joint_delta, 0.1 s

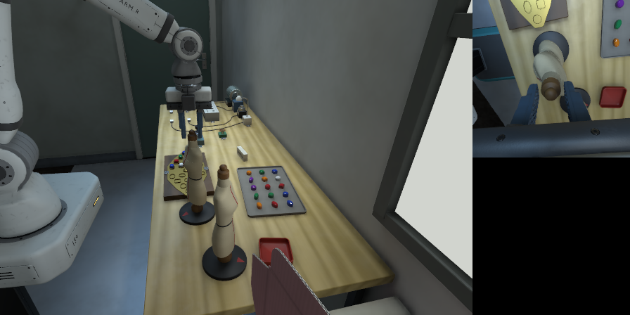R joints -16 7 116 0 56 107, 462 115 276, 0 0 -100, 100 -3 0, 32. Torso joints 560. Base. Camera 490 -572 562, 12 88 -47, 99 -13 1

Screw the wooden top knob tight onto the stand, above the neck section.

R500500500501500215500
